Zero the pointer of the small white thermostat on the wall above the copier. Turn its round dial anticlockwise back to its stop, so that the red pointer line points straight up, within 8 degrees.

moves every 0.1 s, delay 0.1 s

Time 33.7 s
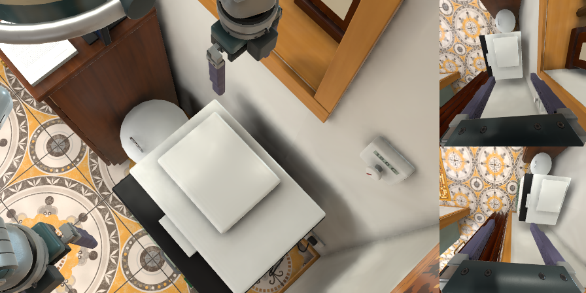C573 R448665258500600500575500566080e396618241 L509660327500600500575500566080e486624372

hold
L505501497501502498500
L512504493503504495500
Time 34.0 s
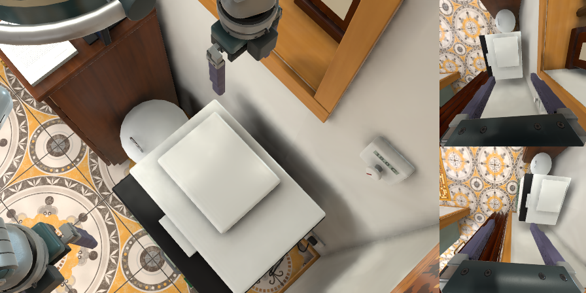C573 R448665258500600500575500566080e396618241 L509660327500600500575500566080e486624372

L521506489505508492500e506498484
L529506486507511489500e506496481
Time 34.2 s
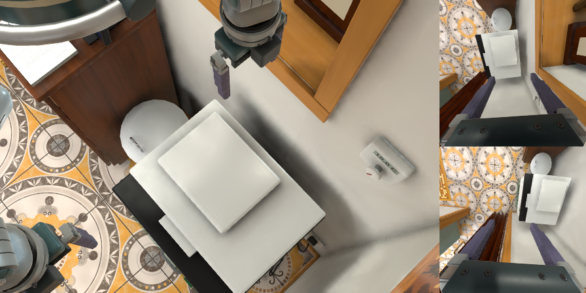C573 R448665258500600500575500566080e396618241 L512661325504600503577495563080e487624370

L532504484508512487500e506496478
L532503484509512487500e505498477
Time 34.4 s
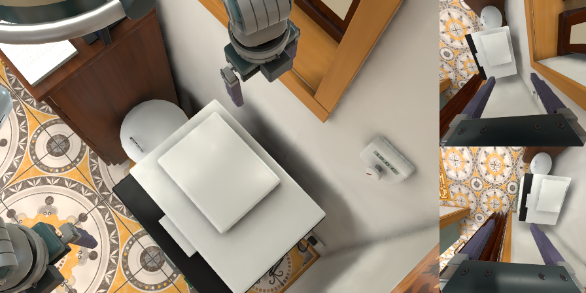C573 R448665258500600500575500566080e396617241 L518662322513599507581485556080e488623366

L531501485510512487500
L530499486510513487500
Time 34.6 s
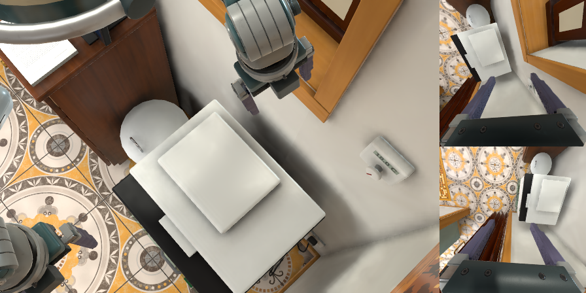C573 R448665258500600500575500566080e396618241 L525663319522597512584475548080e489623361

L528497487511513487500
L527495488512512488500
